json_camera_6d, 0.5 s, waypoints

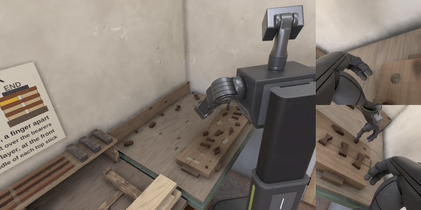R 722 1 1262, 9 86 51, -57 -38 73, 50, tips 13 8 104, 20 70 105, 5 71 106, -9 34 56, -18 33 50. L 531 -3 1462, 12 84 53, 0 53 -85, 51, tips 13 -7 104, 20 -70 105, 5 -70 105, -8 -33 55, -18 -33 50. Base. Camera 837, -11 -87 -47
{"right": {"position": [0.722, 0.001, 1.262], "rotation": [-0.816, 0.357, -0.454, -0.571, -0.376, 0.730], "gripper": 0.050, "thumb": [0.013, 0.008, 0.104], "index": [0.020, 0.070, 0.105], "middle": [0.005, 0.071, 0.106], "ring": [-0.009, 0.034, 0.056], "little": [-0.018, 0.033, 0.050]}, "left": {"position": [0.531, -0.003, 1.462], "rotation": [0.993, -0.101, -0.064, 0.000, 0.534, -0.845], "gripper": 0.051, "thumb": [0.013, -0.007, 0.104], "index": [0.020, -0.070, 0.105], "middle": [0.005, -0.070, 0.105], "ring": [-0.008, -0.033, 0.055], "little": [-0.018, -0.033, 0.050]}, "base": [0.000, 0.000, 0.000]}

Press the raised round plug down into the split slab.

{"right": {"position": [0.722, 0.001, 1.264], "rotation": [-0.816, 0.355, -0.455, -0.570, -0.375, 0.731], "gripper": 0.050, "thumb": [0.013, 0.008, 0.105], "index": [0.020, 0.071, 0.105], "middle": [0.005, 0.071, 0.106], "ring": [-0.009, 0.034, 0.056], "little": [-0.018, 0.033, 0.050]}, "left": {"position": [0.532, 0.007, 1.474], "rotation": [0.994, -0.090, -0.058, 0.000, 0.540, -0.842], "gripper": 0.041, "thumb": [0.012, -0.010, 0.104], "index": [0.020, -0.070, 0.105], "middle": [0.005, -0.070, 0.105], "ring": [-0.008, -0.033, 0.055], "little": [-0.017, -0.033, 0.050]}, "base": [0.000, 0.000, 0.000]}
